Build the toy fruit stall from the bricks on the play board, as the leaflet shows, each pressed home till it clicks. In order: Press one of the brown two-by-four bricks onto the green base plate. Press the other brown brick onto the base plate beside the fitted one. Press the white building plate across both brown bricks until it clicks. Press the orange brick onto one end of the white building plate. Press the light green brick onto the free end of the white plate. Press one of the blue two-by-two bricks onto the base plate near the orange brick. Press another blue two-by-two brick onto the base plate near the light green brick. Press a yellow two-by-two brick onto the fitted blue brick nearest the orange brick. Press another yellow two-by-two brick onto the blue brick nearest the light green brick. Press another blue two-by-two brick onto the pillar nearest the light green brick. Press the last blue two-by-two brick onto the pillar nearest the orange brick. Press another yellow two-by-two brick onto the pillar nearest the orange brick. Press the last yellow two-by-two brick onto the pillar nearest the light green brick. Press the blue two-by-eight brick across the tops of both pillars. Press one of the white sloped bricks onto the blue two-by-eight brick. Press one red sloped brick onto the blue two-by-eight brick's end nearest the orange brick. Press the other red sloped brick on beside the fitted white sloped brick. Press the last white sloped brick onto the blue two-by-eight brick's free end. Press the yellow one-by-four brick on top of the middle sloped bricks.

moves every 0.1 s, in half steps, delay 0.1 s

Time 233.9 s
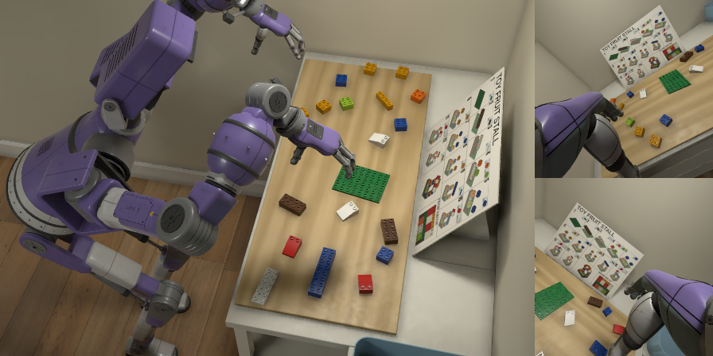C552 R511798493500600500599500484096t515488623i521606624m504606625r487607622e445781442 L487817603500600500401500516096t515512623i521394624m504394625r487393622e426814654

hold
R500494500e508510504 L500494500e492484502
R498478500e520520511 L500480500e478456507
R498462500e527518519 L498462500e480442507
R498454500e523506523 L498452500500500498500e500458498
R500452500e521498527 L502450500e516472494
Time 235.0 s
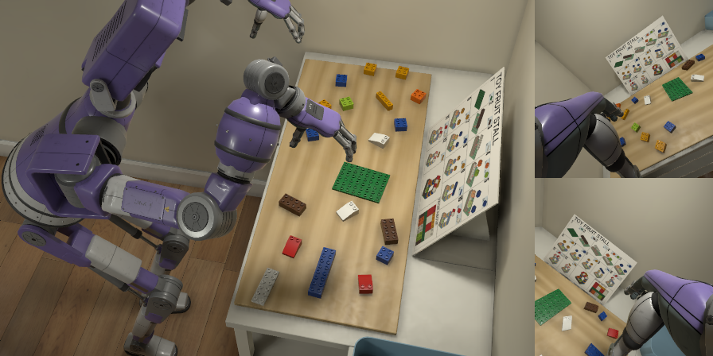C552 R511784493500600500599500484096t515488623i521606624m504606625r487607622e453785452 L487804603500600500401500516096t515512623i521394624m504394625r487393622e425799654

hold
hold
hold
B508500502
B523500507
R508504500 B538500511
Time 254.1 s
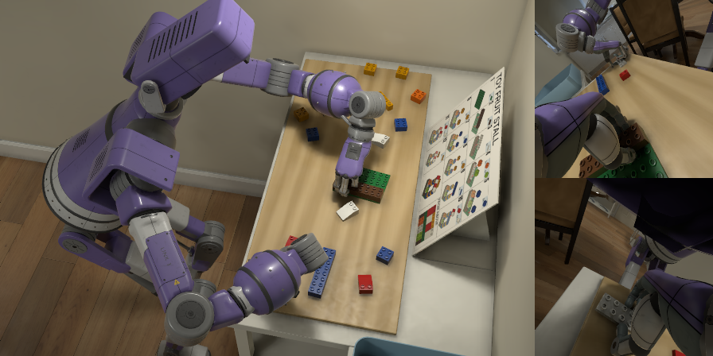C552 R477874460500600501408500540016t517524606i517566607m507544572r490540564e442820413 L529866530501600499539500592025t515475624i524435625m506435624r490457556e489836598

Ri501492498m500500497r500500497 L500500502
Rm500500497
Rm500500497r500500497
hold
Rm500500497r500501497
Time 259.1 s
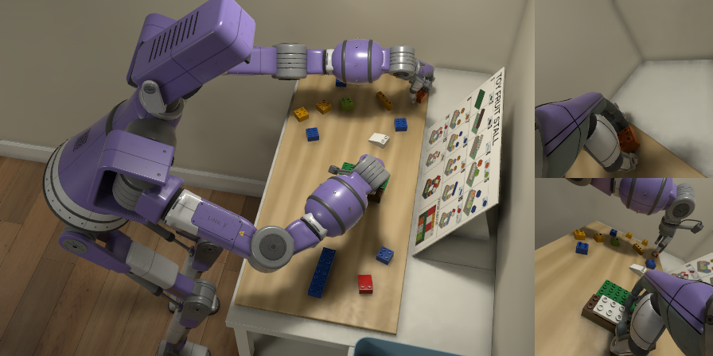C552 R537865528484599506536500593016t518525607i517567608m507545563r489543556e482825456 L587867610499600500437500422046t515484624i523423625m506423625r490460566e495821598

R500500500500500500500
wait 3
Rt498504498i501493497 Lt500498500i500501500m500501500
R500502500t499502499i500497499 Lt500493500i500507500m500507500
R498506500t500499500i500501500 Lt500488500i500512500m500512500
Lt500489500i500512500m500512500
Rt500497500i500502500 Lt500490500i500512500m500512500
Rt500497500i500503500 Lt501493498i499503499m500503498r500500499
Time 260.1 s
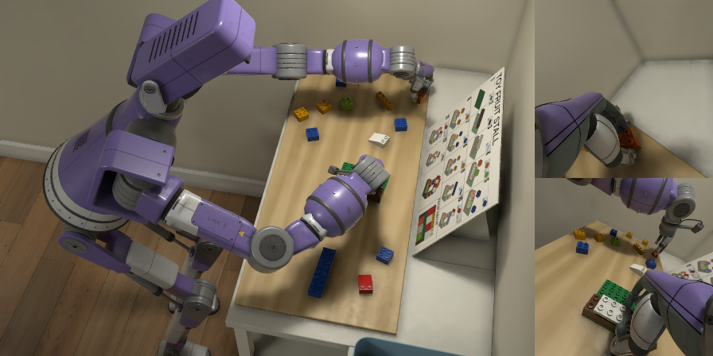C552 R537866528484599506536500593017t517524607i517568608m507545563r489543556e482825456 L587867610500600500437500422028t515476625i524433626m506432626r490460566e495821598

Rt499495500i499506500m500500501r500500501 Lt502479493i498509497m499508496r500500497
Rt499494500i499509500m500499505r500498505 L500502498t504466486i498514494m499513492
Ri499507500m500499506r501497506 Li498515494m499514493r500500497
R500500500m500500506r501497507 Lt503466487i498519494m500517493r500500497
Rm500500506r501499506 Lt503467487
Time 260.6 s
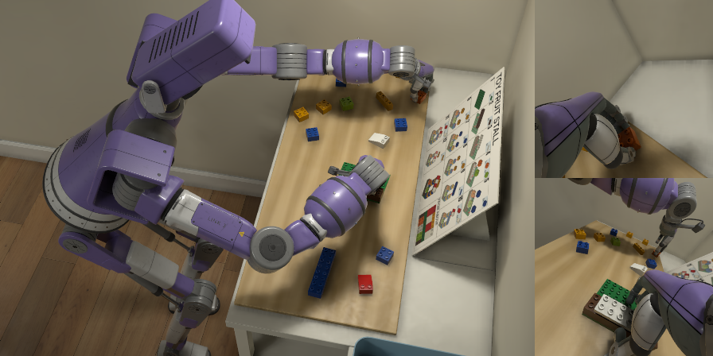C552 R537866528484599506536500593029t517517607i516577608m507544568r490540561e482825456 L587867610499600500437500422026t516473624i523432625m506432625r490460563e495821598

R498496500493500486500m500499505 Lr500500497
R496490500488500469500m500499504 Lr500499497
R494482502492500472500
R498482502
R503488508500500498500 Lm498517493r500499498
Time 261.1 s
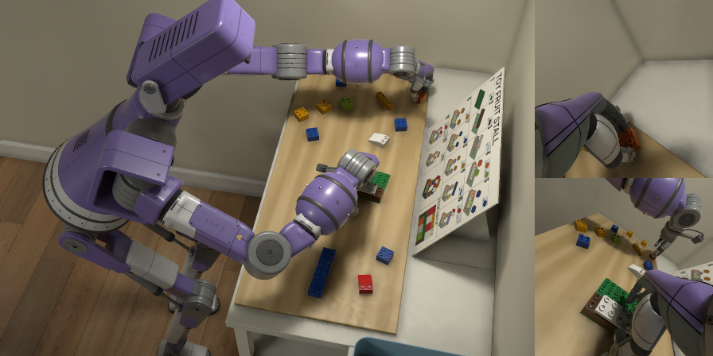C552 R537863528500600500537500593029t517516607i516577608m507544574r490540565e480824452 L587867610499600500437500422025t515473624i524433626m507433625r490459558e495821598

R507496516
R512502525
R514504533 Lr500499499
R510516523
R503532508
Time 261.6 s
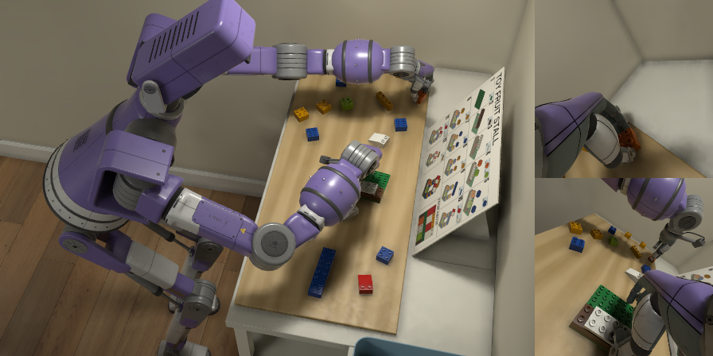C552 R539863534500600500536500593029t517516607i516577608m507544574r490540565e483824457 L587867610499600500437500422025t515474624i524433626m506433625r490457556e495821598

R498538500
R496548498t499501500
R496550500
Rt499500500
hold
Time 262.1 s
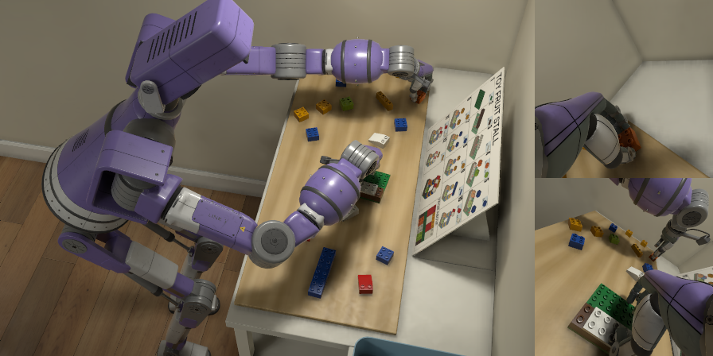C552 R540865535500600499536501593027t516518606i516577608m507544574r490540565e483824459 L586867609500600500437500422025t515474624i524433626m506433625r490457556e495821598

hold
R498532498t500498501
R500518500
R500504500
R500492500t500498501
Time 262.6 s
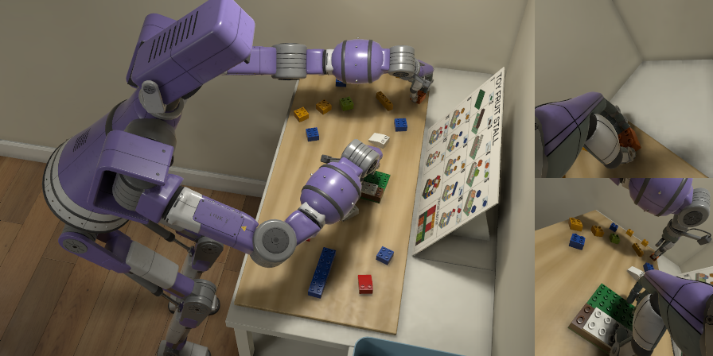C552 R540865535499600498536502593028t516517606i516577608m507544574r490540565e483824459 L587867610499600500437500422025t515474624i524433626m506433625r490457556e495822598

R500488498t501498501e499492490
Rt501500500
hold
hold
R500490500
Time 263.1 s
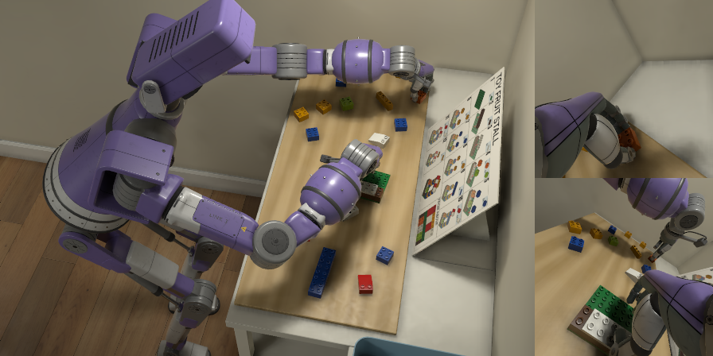C552 R539863535500600500536500593029t517516607i516577608m507544574r490540565e483823458 L587867610499600500437500422025t515474624i524433626m506433625r490457556e495821598

R500480500
R500472500
R500470500
R500480500
hold
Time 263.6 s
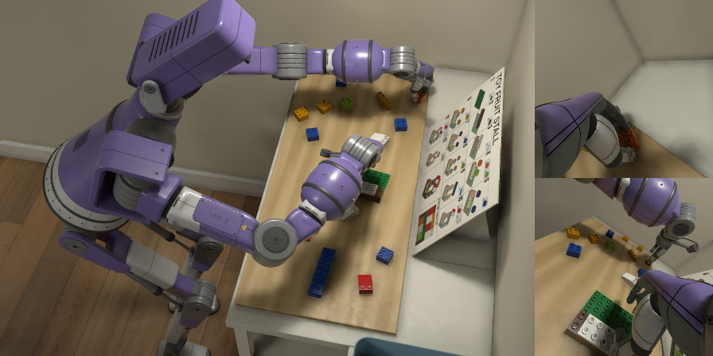C552 R540857535500600500536500593029t517516607i516577608m507544574r490540565e484821457 L587867610499600500437500422025t515474624i524433626m506433625r490457556e495821598

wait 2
Rt500500501i500501502m500500501
Rt501496508i500507510m499501512
Rt501487515i502517516m498514535
Rt499477515i504524513m499537547
Rt497476508i506519506m501558538
Rt501484502i506510501m502545518
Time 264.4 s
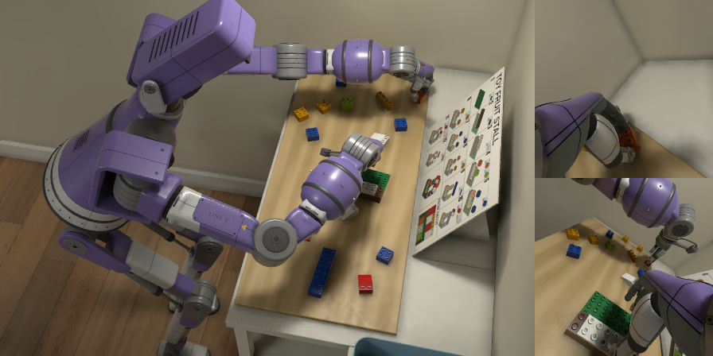C552 R539857535500600500536500593055t517504621i517595624m505555608r490540565e484821457 L587867610499600500437500422025t515474624i524433626m506433625r490457556e495821598

Rt499493499i504504500m501527502
Rm500512499
Rt498499500i501500500
hold
hold
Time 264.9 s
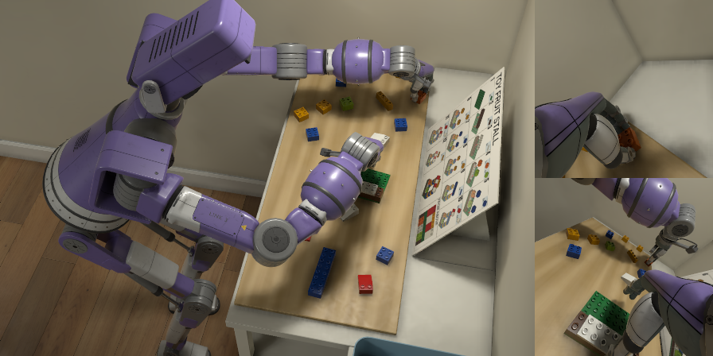C552 R539857535500600500536500593096t515488623i523605624m506605625r490540565e484821457 L587867610499600500437500422025t515474624i524433626m506433625r490457556e495821598

hold
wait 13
R503496484500518500500t500506501i500498500m500498500 L493480492
R507492461500540500500t500512501i500492500m500492500 L485460479500504500500
R510488439500556500500t500516501i500489500m500488500 L467456454500518498500
R513488425500566500500t500513500m500488500 L451462431500534500500
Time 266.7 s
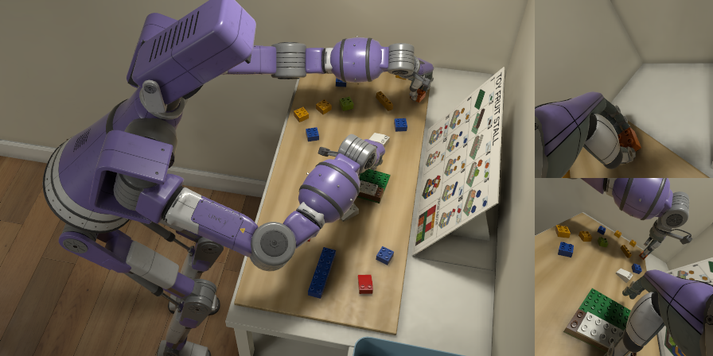C552 R540856531500600500550500587093t515493624i524601626m506604625r490540565e482820453 L585863607500600500436500423025t515474624i524433626m506433625r490457556e494822600

R516488413500572500500t500512500i500491499m500488500 L438468414498542502500
R516490405500574500500t500507500i500488500m500488500 L429470402498544502500i498519493m500516494
R518494403500574500500t500507500i500497500m500498500e477492457 L425474397498544500500e474526524
R517502401500576500500t501517499i500494501m500495500r500501499e480492465 L425478395498544500500e481518515
R518510403498574500500t500502500i500497500m500497500r500500501 L427486397498544502500
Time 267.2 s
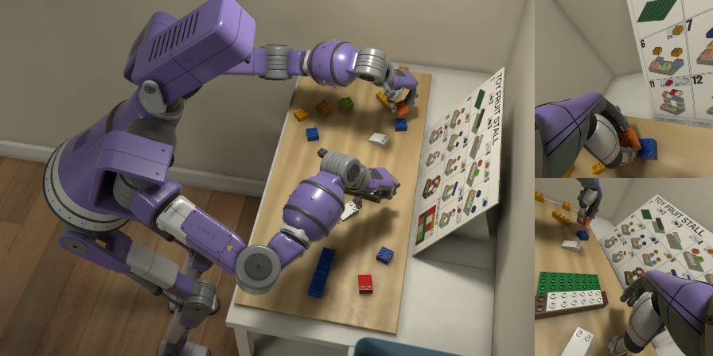C552 R544854506500600500593500537059t515510624i524584625m506586625r490540565e475819439 L568854584501600500412501452025t515474624i524434625m507433625r490457556e486833610

R518520403498576500500t500506500i500494500m500494500r499500500 L427490395498546502500
R514524415500576500500t499493500i500498500r500500501 L427496393498544502500
R511526431500574500500 L425500393500544502500
R509524453500562500500t500495500 L427506395500544502500
R506522472500548502500e513506519 L429508396498544502500e502514476
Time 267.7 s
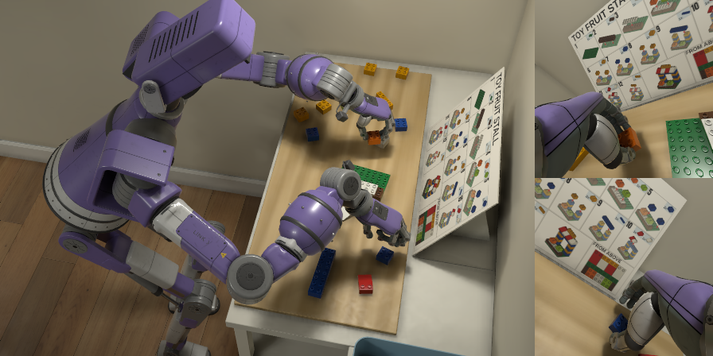C552 R548858482500600500594500467051t515514624i524581626m506581625r490540566e472822436 L547852556501600500400501491025t515474624i524434625m507433625r490457556e483838608

R503514486498530502500 L434512406498544504500
R502504496498510500500 L447512423498544502500t505466486
R500502500 L462516444498538502500
L476520464498528502500
L489514481498516500500
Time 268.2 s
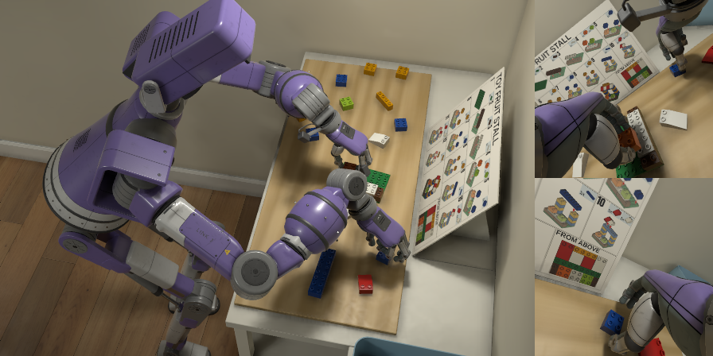C552 R549861478500600500584500445053t515513624i524581626m506581625r490540566e473823439 L531855533499600500405500531025t515474624i525434625m507433625r490457556e483842603

L496506494
hold
hold
R502514500t500503500i500498500m500498500 L504502502502496498500
R502528500t500505500 L506506502506494498500t506466486
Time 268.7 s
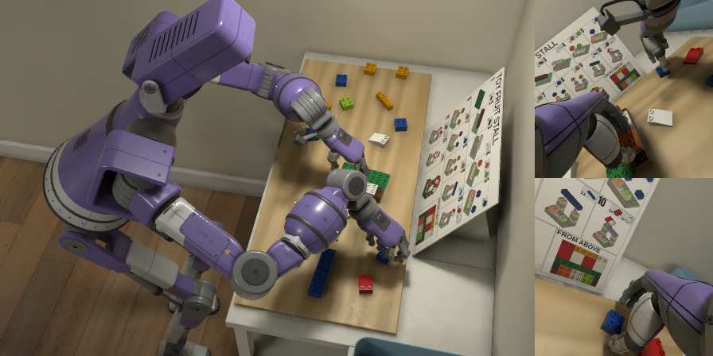C552 R549861478500600500584500446053t515513624i524581626m506581625r490540566e473823439 L529857531499600499407500538025t515474624i525434625m507433625r490457556e482843603

R500530500t501516498i500493499m500493499r500500498 L504512500504494498500
R500522502t500502500i500498500m500499500r499500500 L500514500
R500510502t501513498i500492499m500493499r500500499
Rt499493501i500501500m500501500r500500501 L500504502
Rm500501500
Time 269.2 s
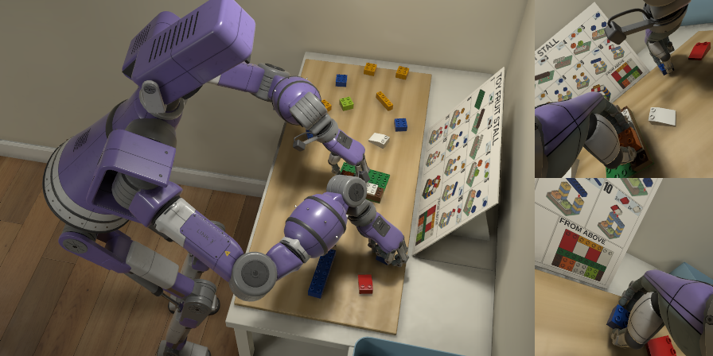C552 R549867478500600500584500446039t515522624i524576625m506577625r490540565e473826440 L530859531501600501406501534025t516473624i525434625m508433625r490457556e482844602

hold
Rt500502500i500497500m500498500 L500506502
Rt500511500i500491500m500491500 L500512502
Rt500512500i500489500m500489500 L498518500
Rt500511500i500489500m500489500 L498524500
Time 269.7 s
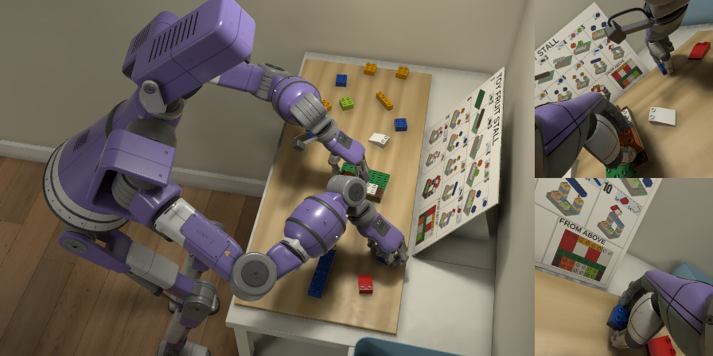C552 R549867478500600500584500446038t515521624i524573625m506574625r490540566e473826440 L530859531501600501406501534025t516474624i525434625m508433625r490457556e481844602

Rt500502500i500494500m500495500 L498526502
Rt502513496i499496498m500496498r500500499 L498526502t503466486i497517494m498517493
Rt503527490i498491496m500491495r500500497 L498524502
Rt504537485i498486495m500487494 L498516502
R502502500t504533487i498484495m499485494r500500497 L500508502
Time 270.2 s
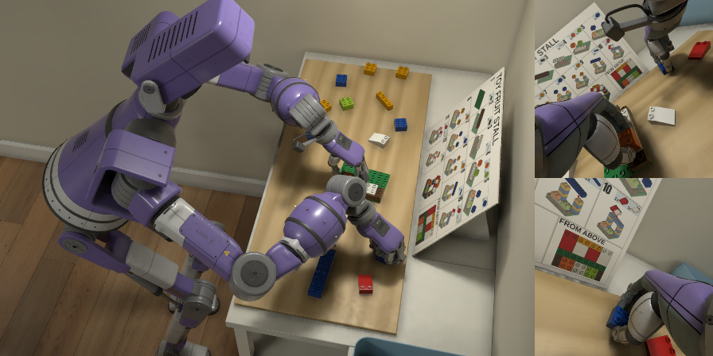C552 R549867478500600500584500446026t515527624i524568625m506569625r490540565e473826440 L530860531502600500406502534025t515474624i524434625m507433625r490457556e481845603

Ri498481494m499483493r500500497 L500504502
hold
Rr500500497 L500504502
hold
Rt503533487i498482495m499484494r500501497
hold
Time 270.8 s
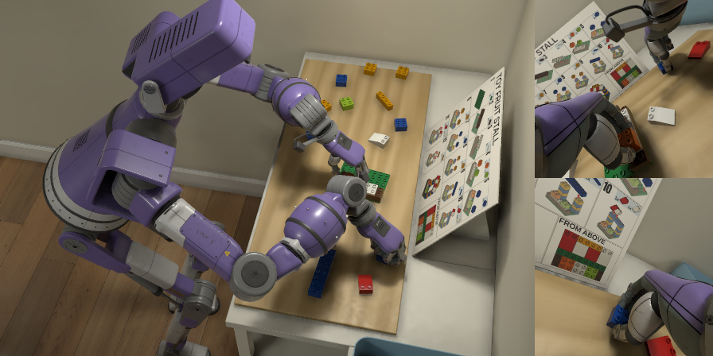C552 R549867478500600500584500446025t515528624i524568625m506568625r490541559e473826440 L530860531501600501406501534025t515474624i524434625m507433625r490457556e481845602

Lt503474491i498513496m499513495
Rr500501498 L500500504t501491498i499504499m500505499
L500496504t500501500i500499500m500499500
L500494502t500501500i500499500m500499500
L500490500t500501500i500498500m500498500
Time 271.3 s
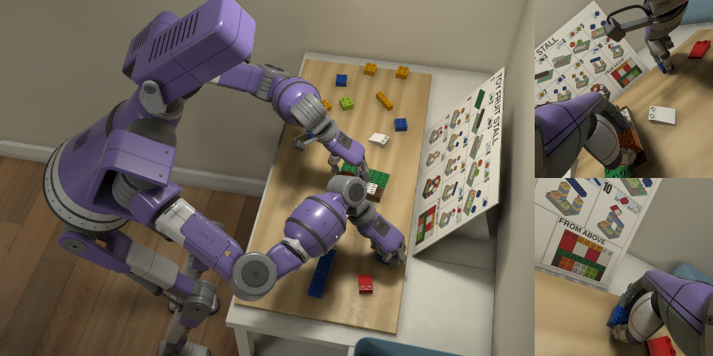C552 R549867478500600500584500446025t515528624i524568625m506568625r490542556e473826440 L530859531501600501406501534029t514476624i524433625m507432625r490457556e481844602

L500474502t500501500i500498500m500498500
L501458512500504500500t500506500i500494500m500495500r500501502
L503458542500516500500t501510500i500489500m500489500r500501505
L505466576500530500500t501511500i500489500m500489500r500501505
L505488600500536502500t500507500r500501506
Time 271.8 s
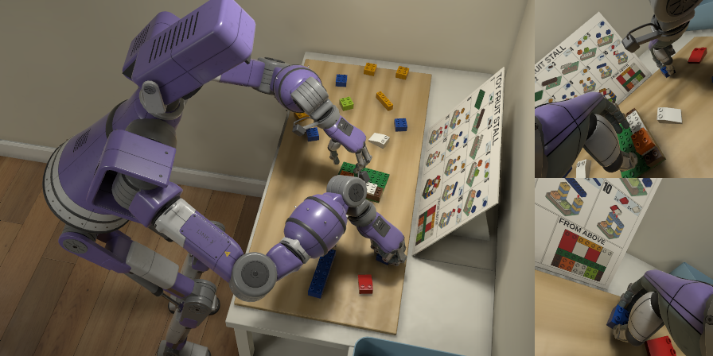C552 R549867478500600500584500446025t515528624i524568625m506568625r490542556e473826440 L530851538501600501409501542044t515483624i524424625m507424625r490458559e482841606

L505510612500536502500t500503500r500501505e441474606
L506518614500536500500r500501504
L506518616500536500500
L508518614498536502500
L508520616500536502500r500500501
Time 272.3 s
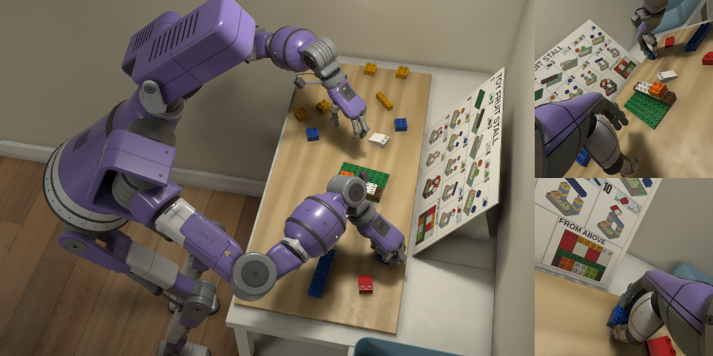C552 R549867478500600500584500446025t515528624i524568625m506568625r490542556e473826440 L532853568501600501429500571054t515488624i524419625m507419625r490459565e468833632

L506520616500538500500
L505518612500538500500
L505518600500536500500
L503518582500536502500
L504518560502532502500
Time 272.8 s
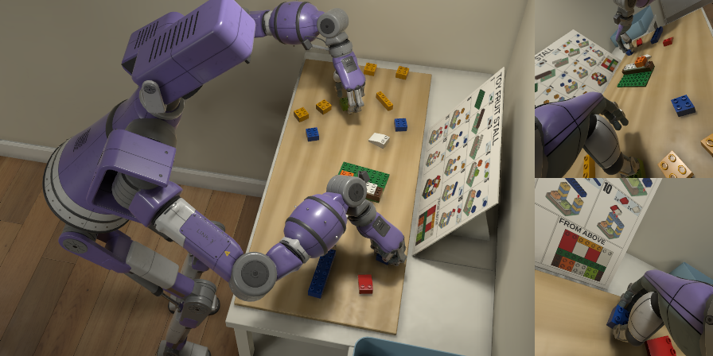C552 R549867478500600500584500446025t515528624i524568625m506568625r490542556e473826440 L534858598500600499457501590054t515488624i524419625m507418625r490459566e458826642

L503518538502524500500
L501512516502514500500
L500504504
hold
hold
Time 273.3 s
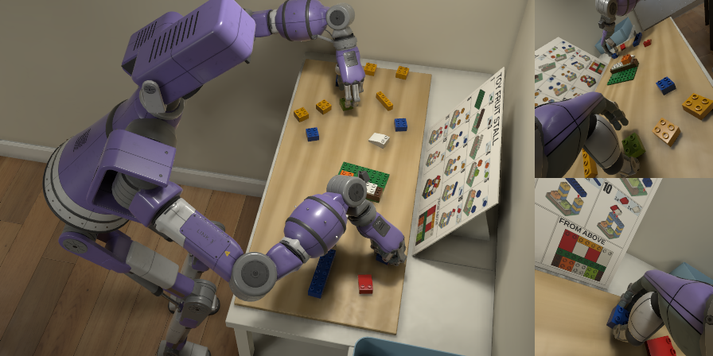C552 R549867478500600500584500446025t515528624i524568625m506568625r490542556e473826440 L534861605500600500472500596054t515488624i524419625m507418625r490459566e460826641

L502514502t500494500i500506500m500506500
L502528502500498500500t500488500i500511500m500511500
L500530500t500488500i500512500m500512500
L500522500t500489500i500512500m500512500
L500512500t500490500i500511500m500512500
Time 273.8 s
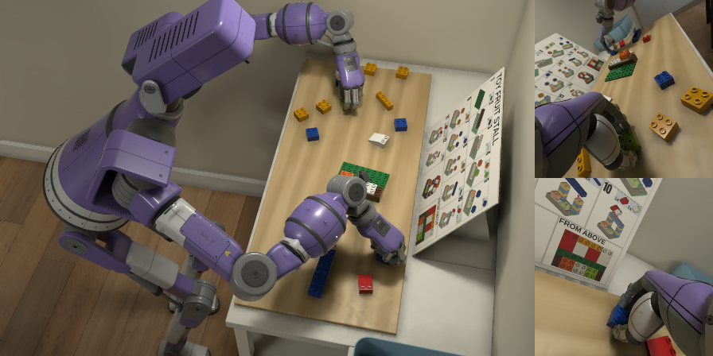C552 R549867478500600500584500446025t515528624i524568625m506568625r490542556e473826440 L535866605500600500471500596033t515477624i524430625m507429625r490459566e460828640

Lt500494500m500508500
L500502502t501489497i499504498m499505497r500500499
Lt502475491i498509496m499510494r500500497
Lt504465486i497515494m499515492
Lt504467487r500500497
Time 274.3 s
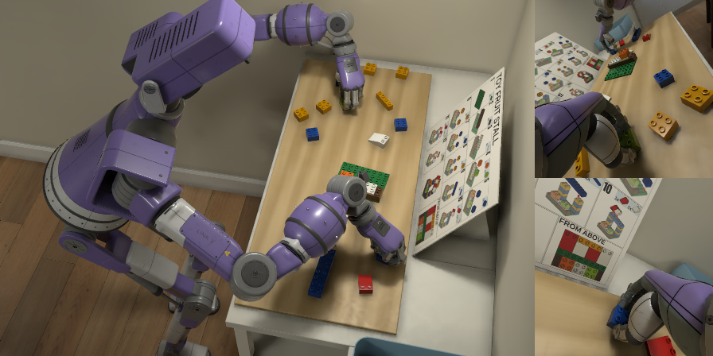C552 R549867478500600500584500446025t515528624i524568625m506568625r490542556e473826440 L535867605500600500471500596026t515474624i524433625m506433625r490459564e460828640

Lt504467487i498518494m499518493r500500497
hold
L500498498r500500497
L501482490
L504464474500498500500r500499497
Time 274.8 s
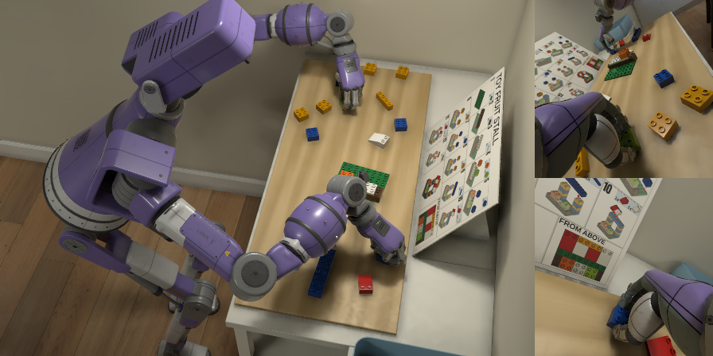C552 R549867478500600500584500446025t515528624i524568625m506568625r490542556e473826440 L535867605500600500471500596025t515474624i525434625m507433625r490459560e460828640

L508462441500484500500
L512468409500468500500
L515476387500460500500r500499498
L516482381500460500500
L516482377500460500500
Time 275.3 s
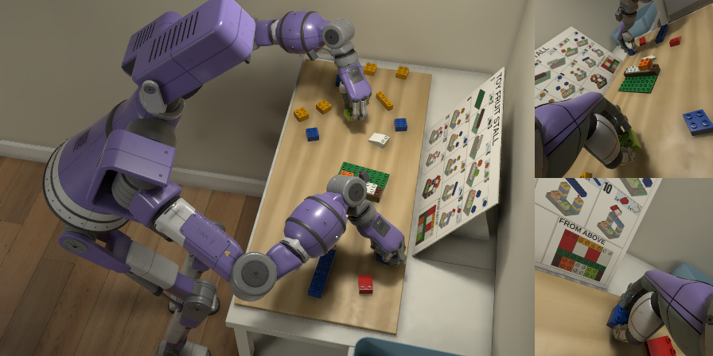C552 R549867478500600500584500446025t515528624i524568625m506568625r490542556e473826440 L537858583500600501449499586025t515474624i525434625m507433625r490458557e464830637

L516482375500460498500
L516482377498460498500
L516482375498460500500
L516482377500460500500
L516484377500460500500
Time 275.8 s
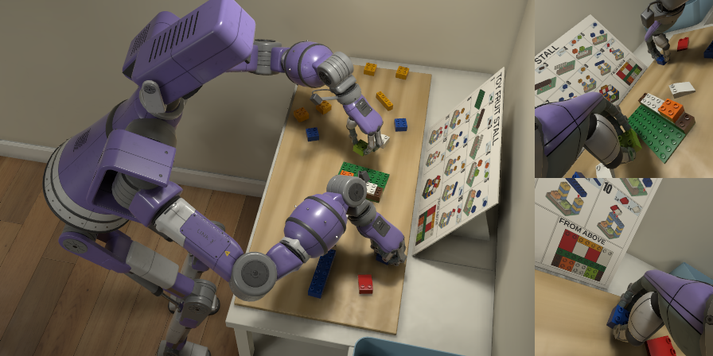C552 R549867478500600500584500446025t515528624i524568625m506568625r490542556e473826440 L541853549499600501421499561025t515474624i525434625m507433625r490458556e478836619

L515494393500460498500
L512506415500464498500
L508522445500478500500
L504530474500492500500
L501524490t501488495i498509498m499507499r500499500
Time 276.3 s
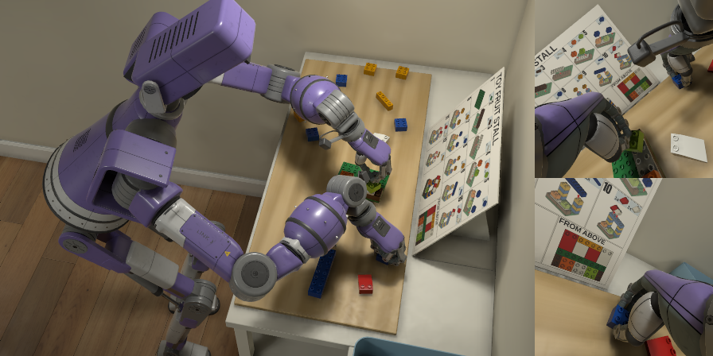C552 R549867478500600500584500446025t515528624i524568625m506568625r490542556e473826440 L544855526499600501407499536000t517452617i523444622m506447620r490458556e489838594

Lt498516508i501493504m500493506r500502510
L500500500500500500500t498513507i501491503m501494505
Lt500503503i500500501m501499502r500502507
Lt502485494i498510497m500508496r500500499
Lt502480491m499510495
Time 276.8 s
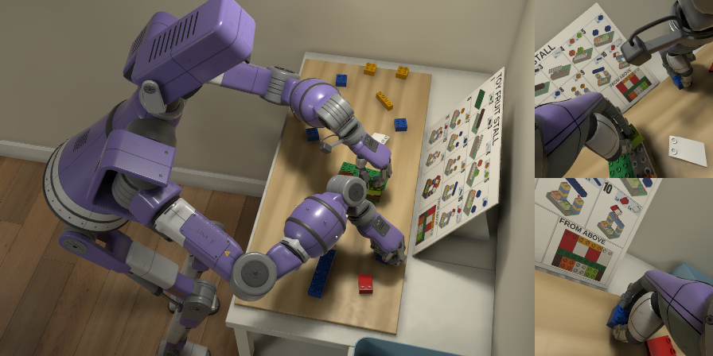C552 R549867478500600500584500446025t514528624i524568625m506568625r490542556e473826440 L544855525500600501406500535002t516459623i523441624m506445624r490460565e488838593

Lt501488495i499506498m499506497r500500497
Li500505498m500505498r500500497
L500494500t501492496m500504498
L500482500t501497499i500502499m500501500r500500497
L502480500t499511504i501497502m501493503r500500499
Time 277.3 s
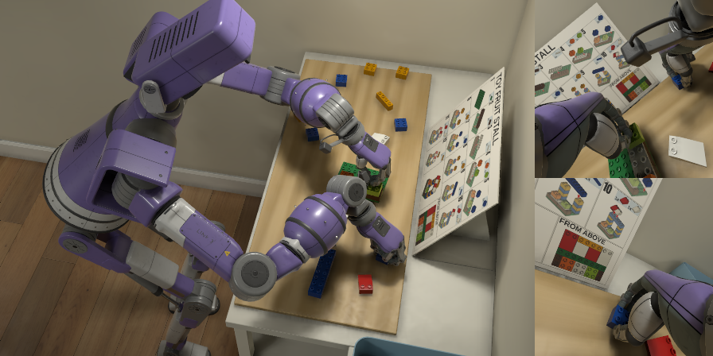C552 R549867478500600500584500446025t514528624i524568625m506568625r490542556e473826440 L544854525500600501406500535000t516453620i523445624m506449622r490460560e489838593

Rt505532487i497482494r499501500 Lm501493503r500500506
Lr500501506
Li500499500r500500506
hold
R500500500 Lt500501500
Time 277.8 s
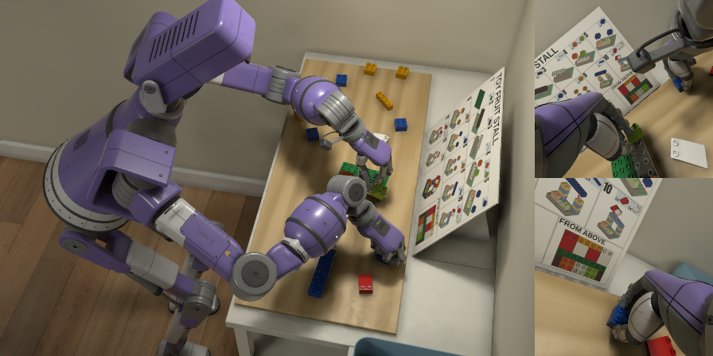C552 R549867478500600500584500446025t515527624i523568625m506568625r489543556e473826440 L545853525500600501406500535007t515464624i524442625m506442625r490460566e489837593

Lt500505501i500494502m500502498
Lt499518503i499479504m499512487
Lt500534502i497465502m499518468
Lt500541498i494461497m499512458
Rt503533487 Lt501532496i495472495m500502464
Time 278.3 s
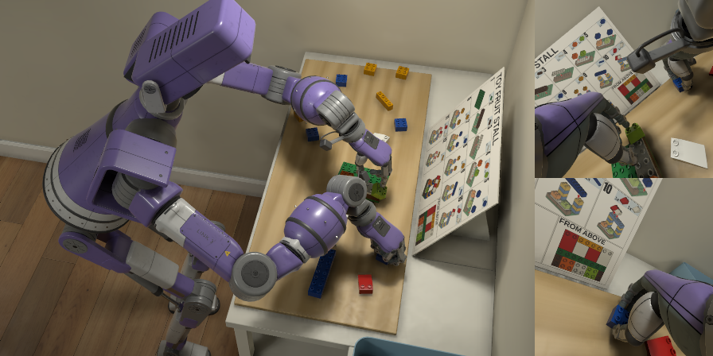C552 R549867478500600500584500446025t516527624i523568625m505568625r489543556e473826440 L545853525500600501406500535036t515488628i522415629m505458603r490460566e489837593

Li494486496m501497480
Lt500507498i496495498
hold
Lt500494501i499502500
L506490496500490500500t500489501i500508501
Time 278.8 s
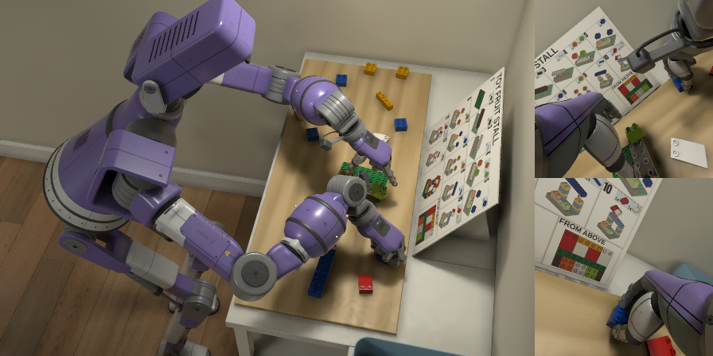C552 R549867478500600500584500446025t515527624i523568625m505568625r489543556e473826440 L545853525500600501406500535072t515512623i515394624m506456575r490460566e489837593

Rt502532487 L511482491498480498500t500488501i500511501
L511488489498478496500t500487500i500514501
L508500493500478498500t500488500i500514500
L504502496500486498500t500488500i500514500
Lt500493500i500512500
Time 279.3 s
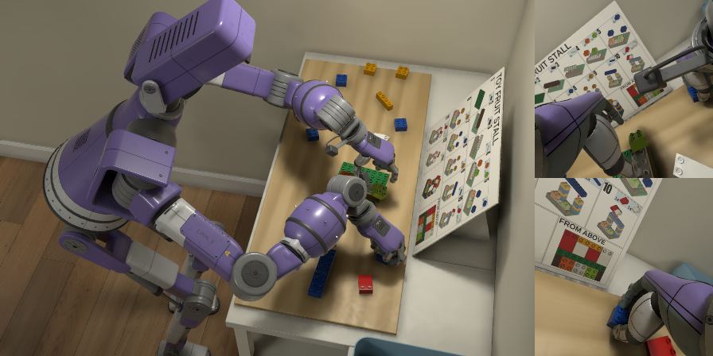C552 R549867478500600500584500446025t514527624i523568625m505568625r489543556e473826440 L547851523501600500402501518043t515493624i515413625m506456575r490460566e491836588

L500500500t500494500i500506500
Li500504500
Lt500497500
Lt500497500
L500500500498498502500t500493499i500509499m500500499r500500499
L506500502495496512500t500499500i500501500
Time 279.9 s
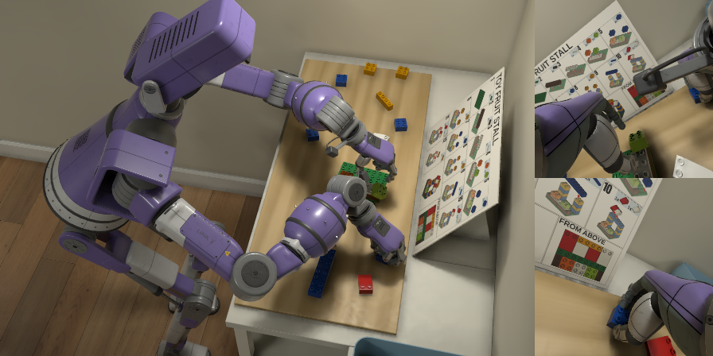C552 R549867478500600500584500446025t514527624i523568625m505568625r489543556e473826440 L547850523502600500402502518030t515485624i515423625m506456575r490460566e491836588

L512502503490494525500i500499500r500500499
L518502507482492537500r500500501
L522500507479490545500t500501500r500500501e519468483
L527502508477488550500e525452488
L529502510475486552500e526442492
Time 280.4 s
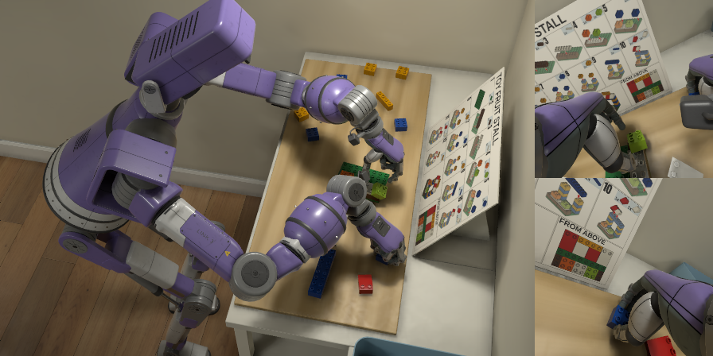C552 R549867478500600500584500446025t514527624i523568625m505568625r489543556e473826440 L549851523475596487404477513029t515484624i515424625m506456574r490460566e493832584

L523508509475486550500e524444492
L518512507477486548500e519452481
L512512505484492531500
L504508504
L500506502
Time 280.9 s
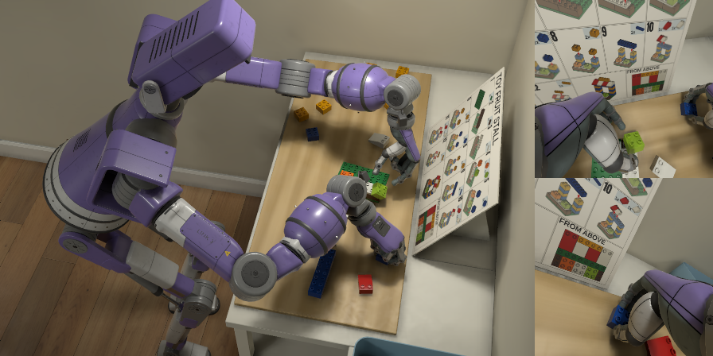C552 R549867478500600500584500446025t514527624i523568625m505568625r489543556e473826440 L554852524440572465421440512029t515484624i515423625m506456574r490460566e499819580

hold
L502502500500498500500
hold
L500500500
hold
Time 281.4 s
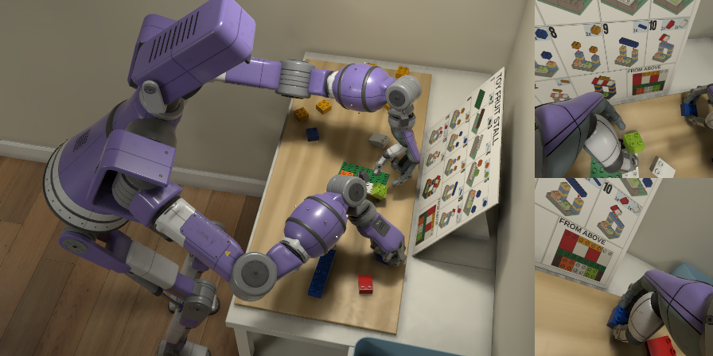C552 R549867478500600500584500446025t514527624i523568625m505568625r489543556e473826440 L554852524440572464421440512029t515484624i515423625m506456574r490460566e499819580

L500508498
L498518494
L491522491
L487520491
L485518491
L487516491
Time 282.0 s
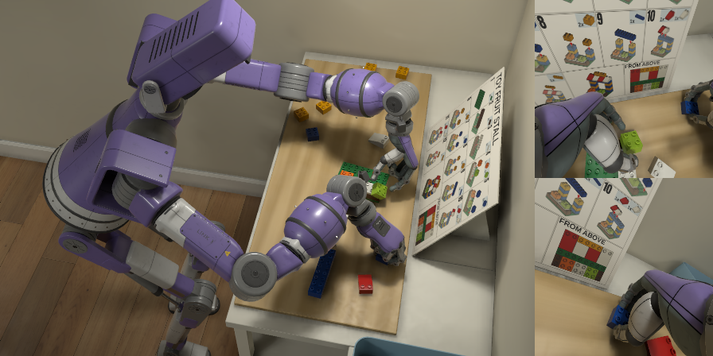C552 R549867478500600500584500446025t514527624i523568625m505568625r489543556e473826440 L552857523440572465421440512029t515484624i515423625m506456574r490460566e498823580

L487514493
L492512497
L496506498
L498502498
hold
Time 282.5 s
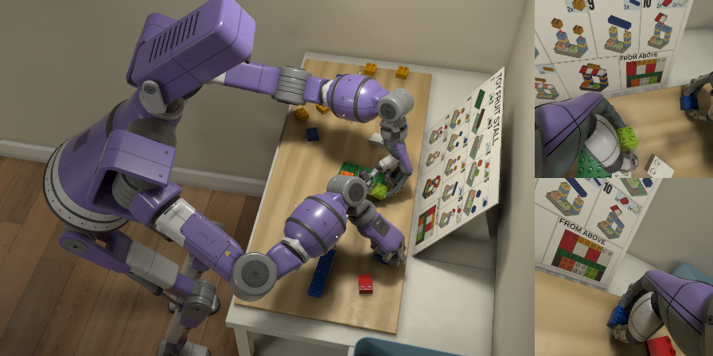C552 R549867478500600500584500446025t514527624i523568625m505568625r489543556e473826440 L550860521440572464421440512029t515484624i515423625m506456574r490460566e496826581

hold
Lt500497500i500501500
Lt500492500i500507500
Lt500488500i500511500
Lt500489500i500511500
Lt500490500i500511500
